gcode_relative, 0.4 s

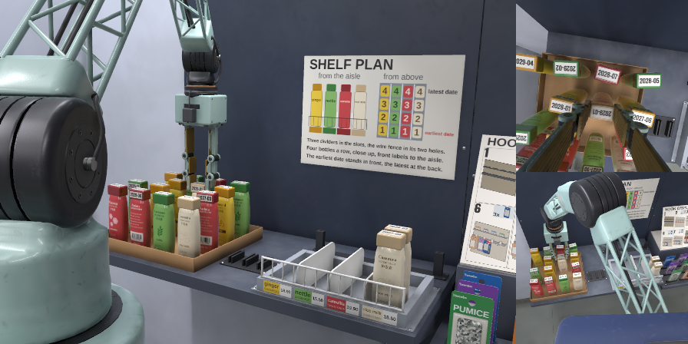R 797 346 167, 0 0 -100, 1 -100 0, 49. Base. Camera -309 -500 453, 84 51 -18, 52 -86 2

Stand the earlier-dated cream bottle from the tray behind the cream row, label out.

G91 G1 X0.1 Y-0.2 Z13.1 A0.0 B0.0 C0.0 S42.8
